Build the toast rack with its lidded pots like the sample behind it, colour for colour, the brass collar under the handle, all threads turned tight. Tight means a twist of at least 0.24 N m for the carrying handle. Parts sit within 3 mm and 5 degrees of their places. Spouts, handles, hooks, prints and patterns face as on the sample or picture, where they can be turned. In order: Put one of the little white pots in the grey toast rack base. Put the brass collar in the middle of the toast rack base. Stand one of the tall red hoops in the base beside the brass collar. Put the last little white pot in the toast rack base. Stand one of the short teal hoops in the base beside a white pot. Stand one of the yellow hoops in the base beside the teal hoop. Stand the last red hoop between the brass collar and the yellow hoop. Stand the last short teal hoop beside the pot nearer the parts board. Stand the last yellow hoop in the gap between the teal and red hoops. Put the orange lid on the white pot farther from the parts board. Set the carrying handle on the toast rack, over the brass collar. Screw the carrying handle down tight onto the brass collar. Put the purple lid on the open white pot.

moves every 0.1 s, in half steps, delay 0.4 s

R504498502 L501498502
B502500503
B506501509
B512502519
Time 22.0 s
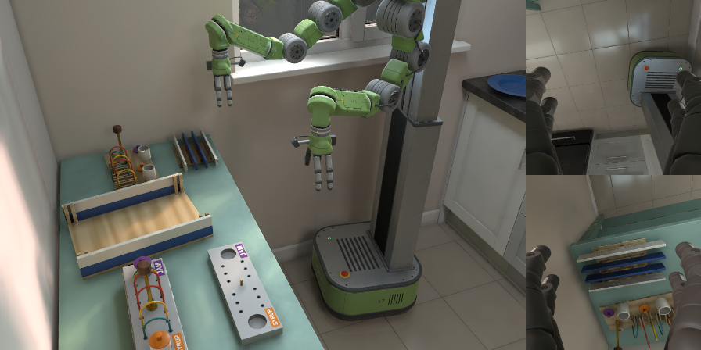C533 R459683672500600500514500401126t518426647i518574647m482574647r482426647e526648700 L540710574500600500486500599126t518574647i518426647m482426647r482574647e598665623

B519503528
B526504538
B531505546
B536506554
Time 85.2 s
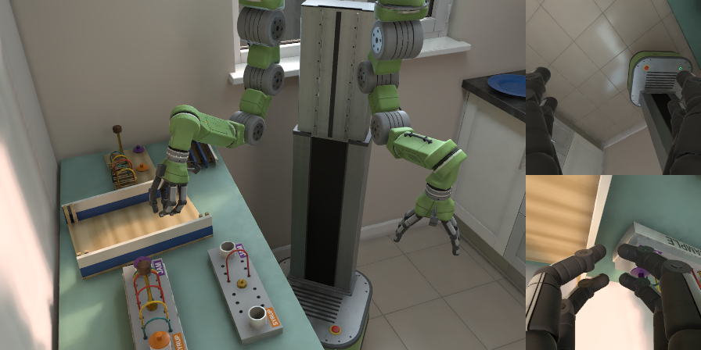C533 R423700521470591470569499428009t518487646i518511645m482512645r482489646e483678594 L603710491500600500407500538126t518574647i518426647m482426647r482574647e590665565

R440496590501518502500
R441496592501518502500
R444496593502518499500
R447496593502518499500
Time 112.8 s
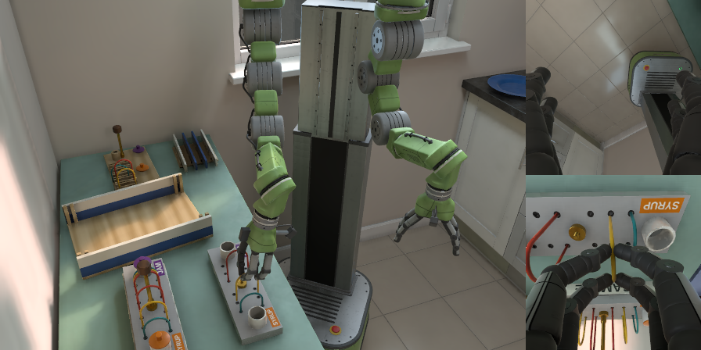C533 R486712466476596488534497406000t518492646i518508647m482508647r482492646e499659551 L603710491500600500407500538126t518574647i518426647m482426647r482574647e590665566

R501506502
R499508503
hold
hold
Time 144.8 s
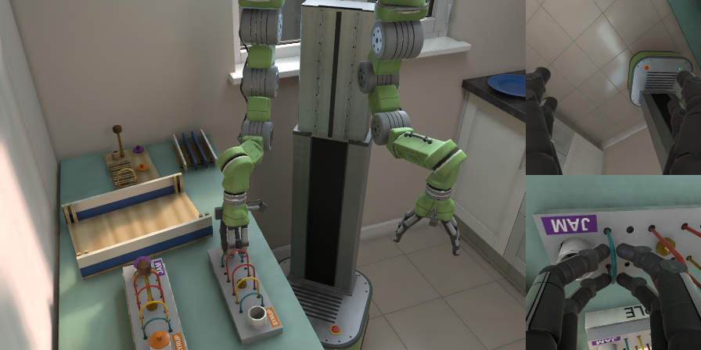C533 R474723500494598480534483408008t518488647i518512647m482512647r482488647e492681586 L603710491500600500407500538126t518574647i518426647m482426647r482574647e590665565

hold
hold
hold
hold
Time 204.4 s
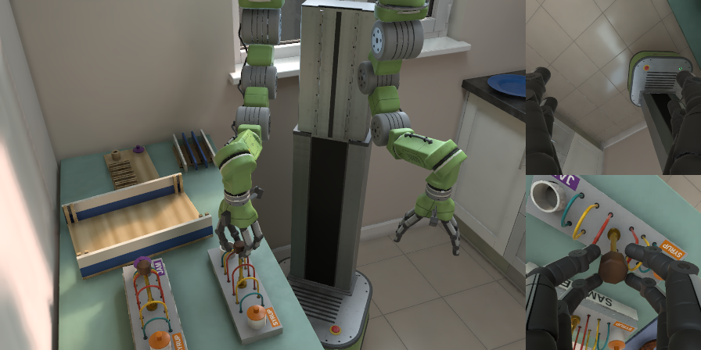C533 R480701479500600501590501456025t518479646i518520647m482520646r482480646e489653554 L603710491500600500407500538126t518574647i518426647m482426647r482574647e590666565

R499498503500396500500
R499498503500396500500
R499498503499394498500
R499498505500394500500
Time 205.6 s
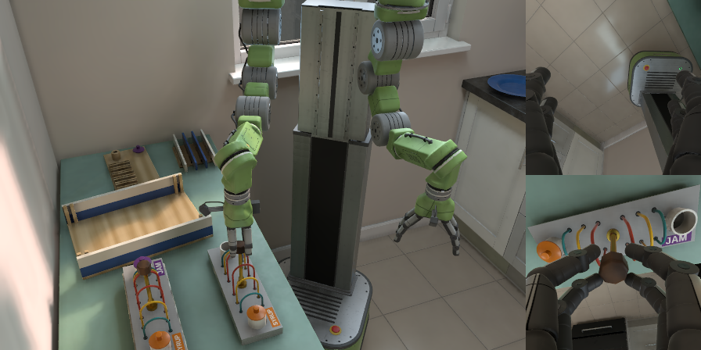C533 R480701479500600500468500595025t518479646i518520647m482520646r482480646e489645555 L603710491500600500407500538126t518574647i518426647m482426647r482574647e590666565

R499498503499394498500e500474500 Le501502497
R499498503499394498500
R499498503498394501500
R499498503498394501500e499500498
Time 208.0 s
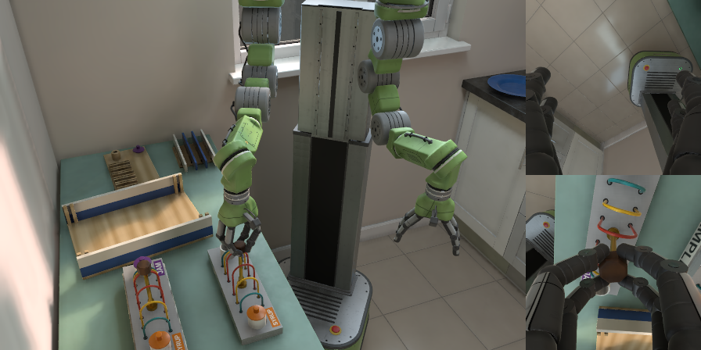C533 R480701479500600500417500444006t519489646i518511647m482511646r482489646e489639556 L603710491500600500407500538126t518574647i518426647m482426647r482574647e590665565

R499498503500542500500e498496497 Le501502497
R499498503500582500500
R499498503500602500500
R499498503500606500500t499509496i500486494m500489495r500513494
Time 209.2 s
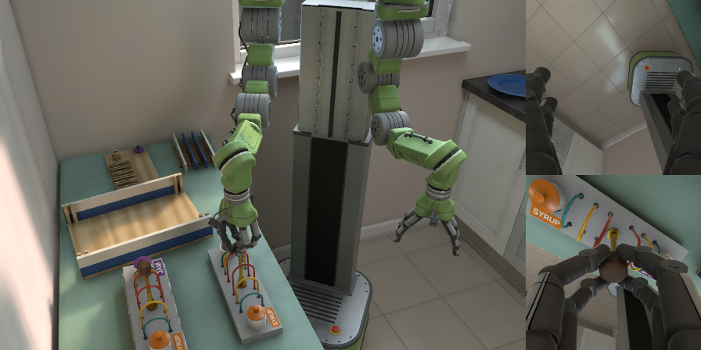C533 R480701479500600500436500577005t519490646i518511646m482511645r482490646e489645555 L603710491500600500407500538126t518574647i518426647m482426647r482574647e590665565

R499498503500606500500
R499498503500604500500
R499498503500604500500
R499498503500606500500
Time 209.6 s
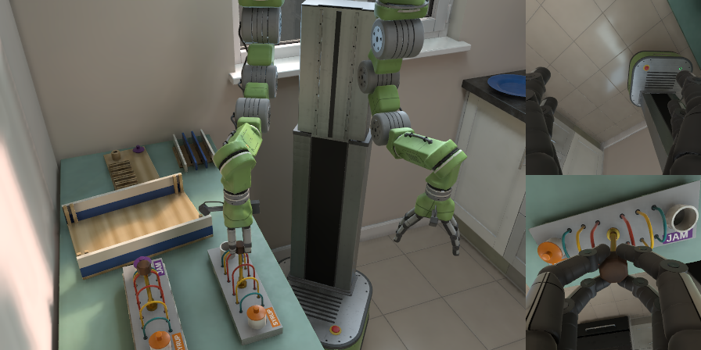C533 R480701479501600500510500600005t519490646i518511646m482511646r482490646e489648555 L603710491500600500407500538126t518574647i518426647m482426647r482574647e590665565

R499498503500606500500
R499498503502606499500
R499498503502606499500
R499498503500606500500
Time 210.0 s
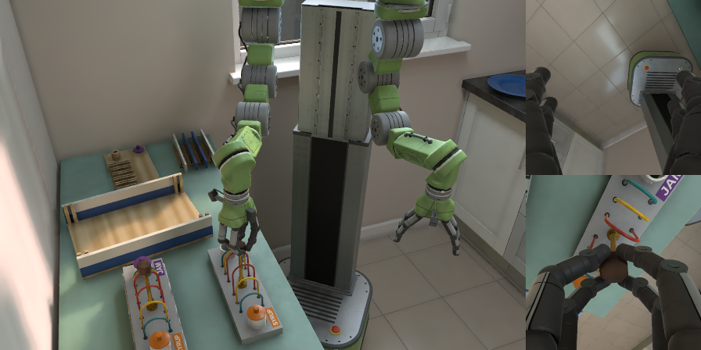C533 R480701479500600500577500564005t519490646i518511646m482511646r482490646e489651555 L603710491500600500407500538126t518574647i518426647m482426647r482574647e590665565

R499498503500606500500
R499498503500604500500
R499498503500604500500
R499498503500606500500
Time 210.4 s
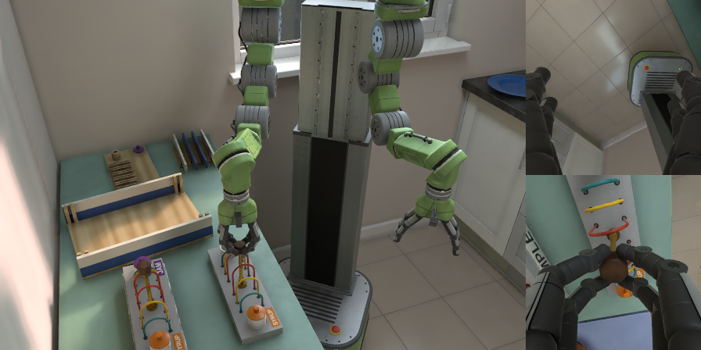C533 R480701479500600500600500491005t519490646i518511646m482511646r482490646e489653554 L603710491500600500407500538126t518574647i518426647m482426647r482574647e590665565

R499498503502606499500
R499498503502606499500
R499498503500606500500
R499498503500606500500
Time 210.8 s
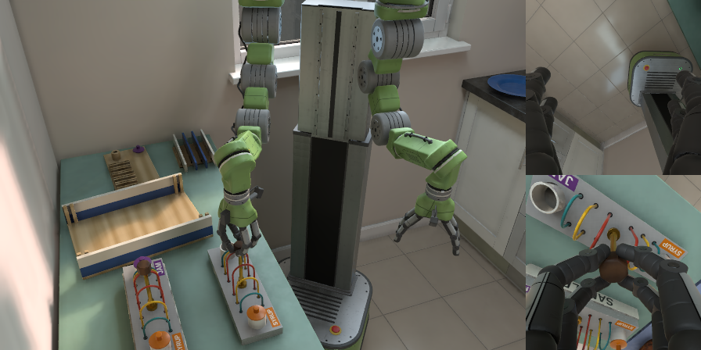C533 R480701479500600500564500423005t519490646i518511646m482511646r482490646e489656554 L603710491500600500407500538126t518574647i518426647m482426647r482574647e590665565

R499498503500606500500
R499498503500606500500
R499498503500604500500
R499498503500598500500t500507497i500487495m500489496r500511496
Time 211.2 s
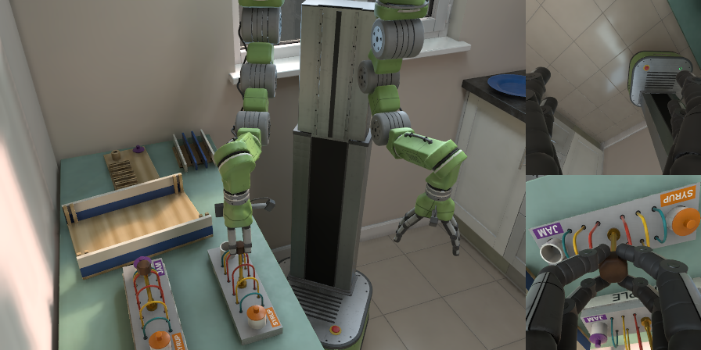C533 R480701479501600500491500400005t519490646i518511646m482511646r482490646e489657553 L603710491500600500407500538126t518574647i518426647m482426647r482574647e590665565

R499498503500562500500t500503499i500496499m500496499r500504499
R499498503500522500500t500499500i500501500m500501500r500499500
R499498503500504500500t500499500i500501500m500501500
Rt500498499i500502499m500502499r500499499
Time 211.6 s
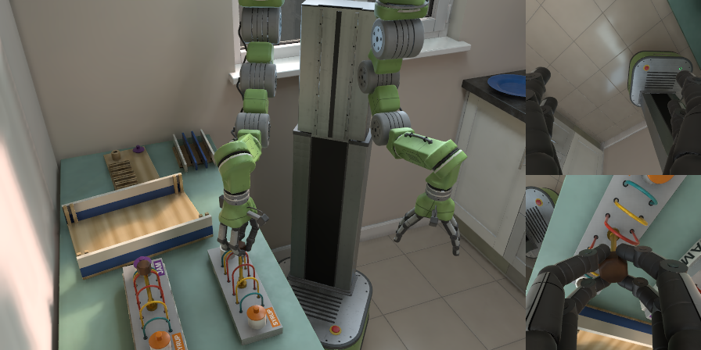C533 R480701479500600500425500434005t519490646i518511646m482511646r482490646e489658553 L603710491500600500407500538126t518574647i518426647m482426647r482574647e590665565

Rt500498500i500502500m500502500r500498500
Rt499494500i500507500m500506500r500494500
Rt499492500i500509500m500509500r500491500
Ri500507500m500507501r500492500
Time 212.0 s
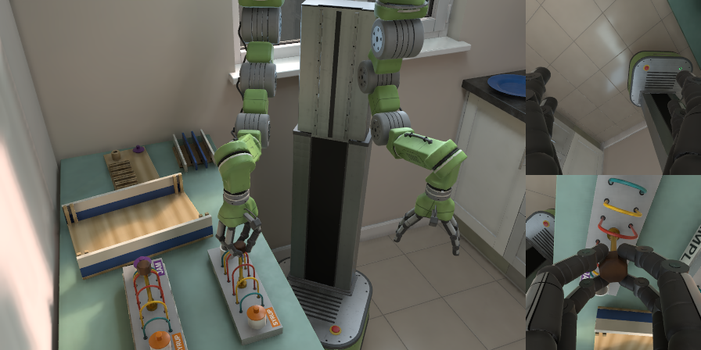C533 R480701479500600500418500442009t519488646i518513647m482513646r482488646e489658553 L603710491500600500407500538126t518574647i518426647m482426647r482574647e590665565

Rt500498500i500502500m500502501r500496500
R499498503500492500500r500499500
R499498503500454500500r500501500
R499498503500414500500
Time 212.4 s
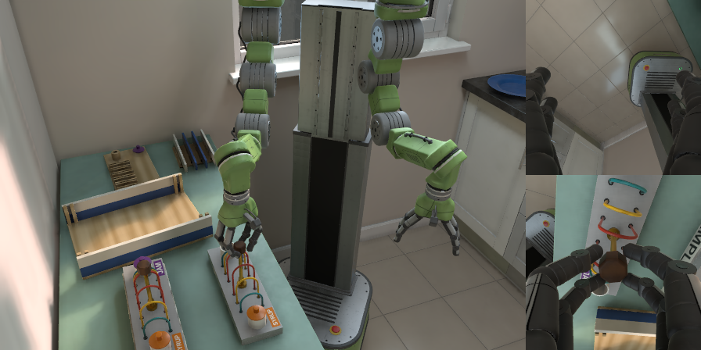C533 R480701479500600500419500442025t518480646i518521647m482521646r482480646e489658553 L603710491500600500407500538126t518574647i518426647m482426647r482574647e590665565

R499498503500394500500
R499498503499390498500
R499498503499388498500
R499498503497388499500
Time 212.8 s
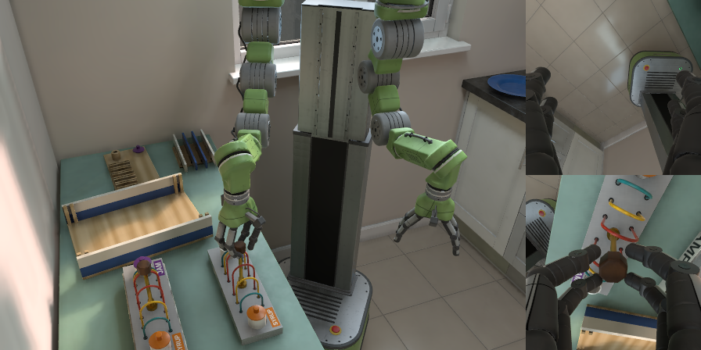C533 R480701479500600500442500419024t518480646i518520647m482520647r482480646e489658553 L603710491500600500407500538126t518574647i518426647m482426647r482574647e590665565

R498498504498390501500
R499498503500390500500
R499498503500388500500
R500498504500388500500
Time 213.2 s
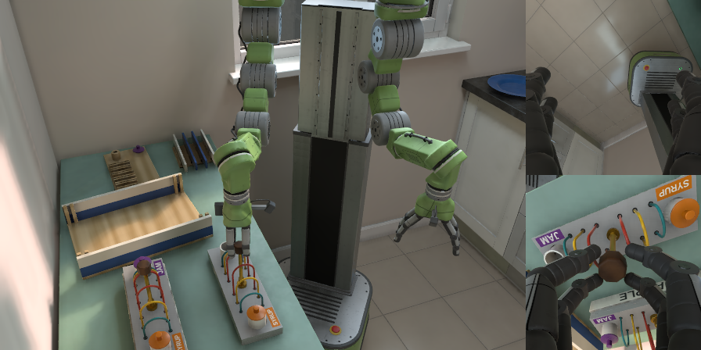C533 R480701479501600500520500402024t518480646i518520647m482520647r482480646e489657553 L603710491500600500407500538126t518574647i518426647m482426647r482574647e590665565

R499498503500390500500
R499498503500390500500
R499498503500388500500
R499498503497388499500
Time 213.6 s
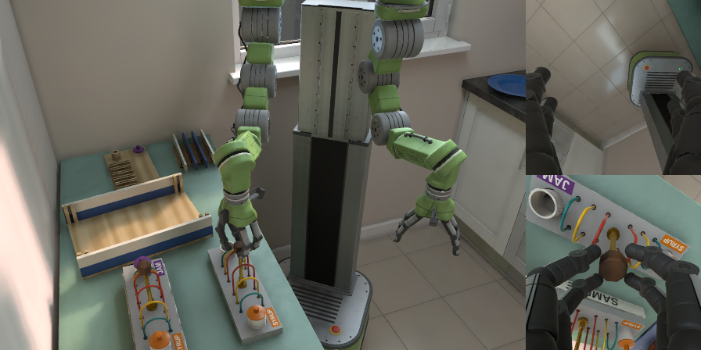C533 R480701479501600500585500448024t518480646i518520647m482520647r482480646e489655554 L603710491500600500407500538126t518574647i518426647m482426647r482574647e590665565

R499498503497390499500
R500498504500390500500
R499496503500390500500
R499498503500388500500
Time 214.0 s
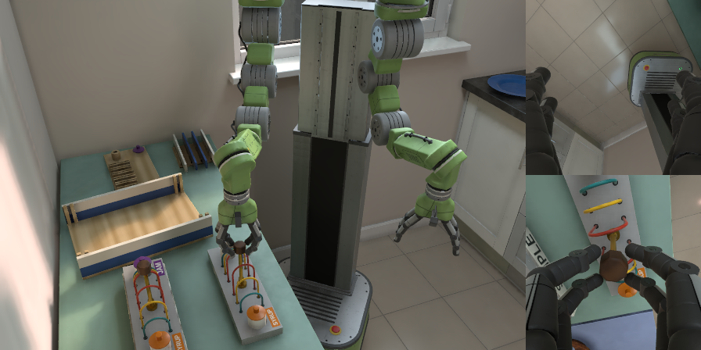C533 R480701478500600500596500527024t518480646i518520647m482520647r482480646e489653554 L603710491500600500407500538126t518574647i518426647m482426647r482574647e590665565

R499498503497388499500
R499498503497390499500
R498498504500390500500
R500498504500390500500
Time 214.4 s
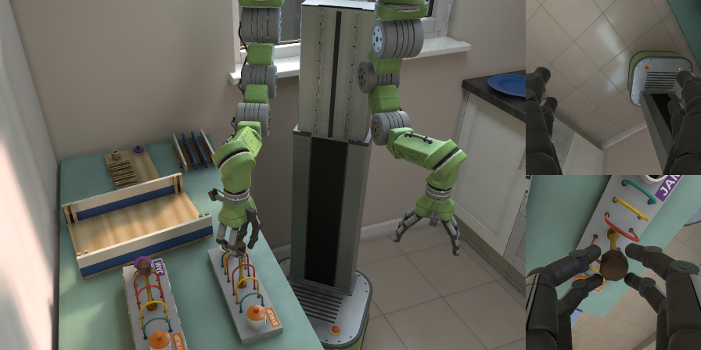C533 R480701479500600501545499589024t518480646i518520647m482520647r482480646e489650554 L603710491500600500407500538126t518574647i518426647m482426647r482574647e590665565

R501498502500388500500
R499498503498388501500
R499496503497390499500
R499498503499390498500
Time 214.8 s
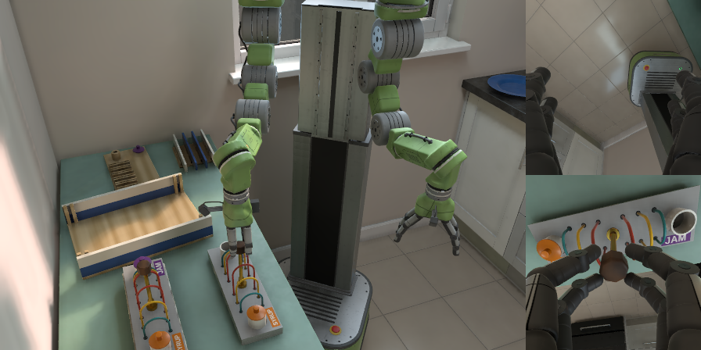C533 R480701479501600500466500594024t518480646i518520647m482520647r482480646e489647555 L603710491500600500407500538126t518574647i518426647m482426647r482574647e590665565

R498498504500388500500
R499498503500388500500
R499498503499390498500
R499498503499398498500
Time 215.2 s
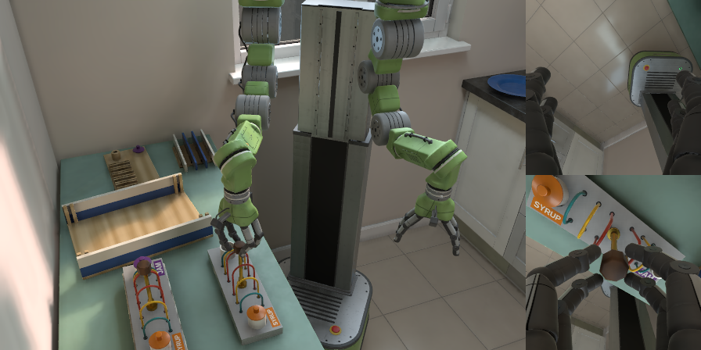C533 R480700479500600500408500539024t518480646i518520647m482520647r482480646e489644555 L603710491500600500407500538126t518574647i518426647m482426647r482574647e590665565

R499500503500434500500
Re500478500
hold
Rt500502500i500497500m500497500r500502500
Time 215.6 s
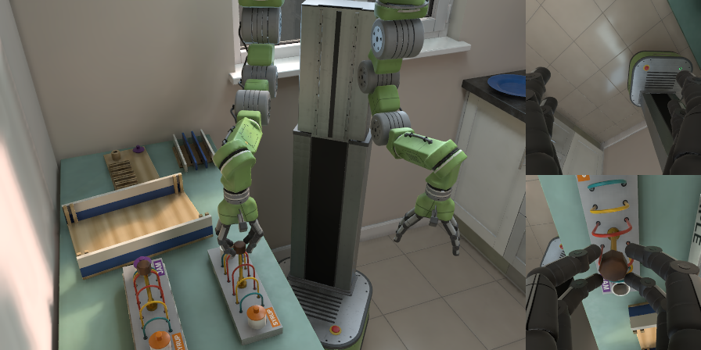C533 R480700479501600500408501460024t518480646i518520647m482520647r482480646e489641555 L603710491500600500407500538126t518574647i518426647m482426647r482574647e590665565

Rt500504500i500495500m500495500r500504500
Ri500495500m500495500
Rt500504500i500495500m500495500r500504500
Rt500504500i500495500m500495500r500504500
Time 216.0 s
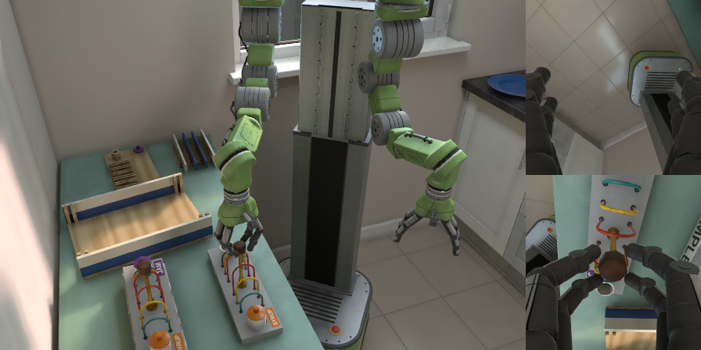C533 R480700478500600501413501451023t518481646i518520647m482519647r482480646e489639555 L603710491500600500407500538126t518574647i518426647m482426647r482574647e590665565

Rt500504501i500495500m500495500r500504501
Rt500504500i500496500m500499499r500501500
Rt500501499i500497499m500496498r500503499
Rt500505497i500492496m500489495r500509496
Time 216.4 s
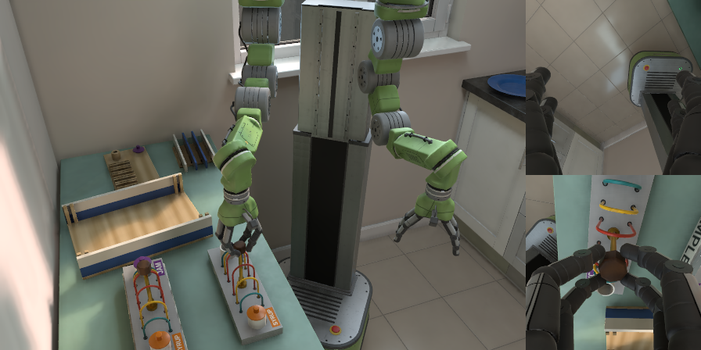C533 R480700478500600501413501451012t518486646i518514647m482514647r482485646e489639555 L603710491500600500407500538126t518574647i518426647m482426647r482574647e590665565

Rt500507497i500489495m500486495r500512495
hold
hold
R500496504
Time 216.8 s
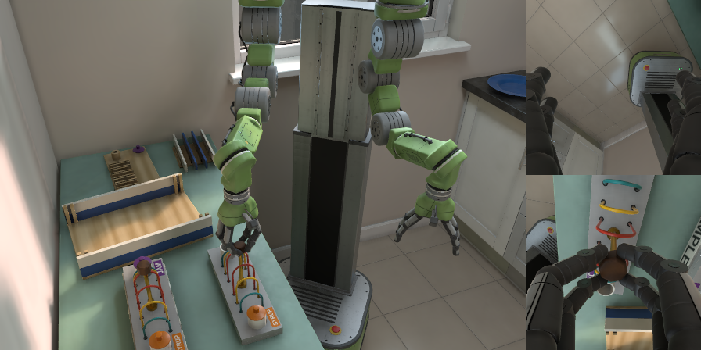C533 R480701479500600501413501451007t518488646i518511646m482513646r482486646e489639555 L603710491500600500407500538126t518574647i518426647m482426647r482574647e590665565

hold
Ri500490496m500488495
R500498504498506501500i500491496m500489495
R500500504500544500500
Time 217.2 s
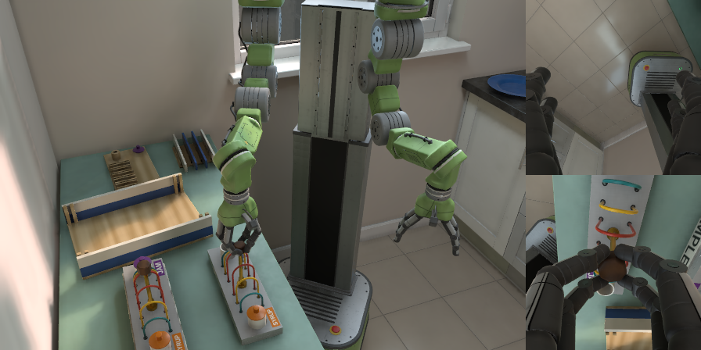C533 R480701478500600501413501451004t519489646i518509646m482511646r482487646e489639555 L603710491500600500407500538126t518574647i518426647m482426647r482574647e590665565

R500504504500584500500
R499508503500604500500t500506497i500490495m500487494r500511495
R502510503500610500500t500507497i500488495m500486494r500513495
R502512503500610500500t500508496i500487494m500484493r500514494
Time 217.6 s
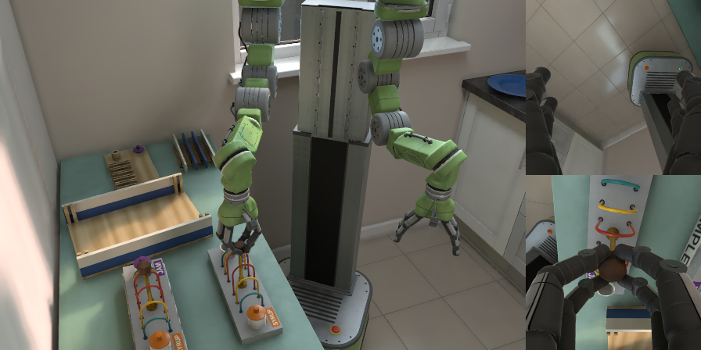C533 R480701479500600500407500463004t519489646i518509646m482511646r482487646e489640555 L603710491500600500407500538126t518574647i518426647m482426647r482574647e590665566

R501510502502610499500
R501510502502610499500r500515494
R501510502500610500500t499507497
R501510502500610500500
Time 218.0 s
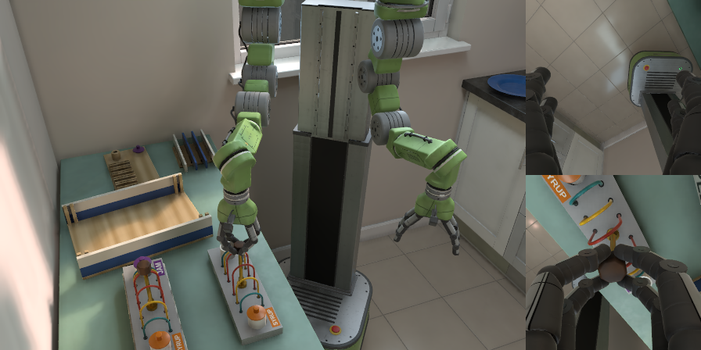C533 R480701479500600500408500539002t519491645i518509645m482511646r482488645e489644555 L603710492500600500407500538126t518574647i518426647m482426647r482574647e590665565

R501510502502610499500
R501508502502610499500
R500508500503610501500
R500508500503610501500
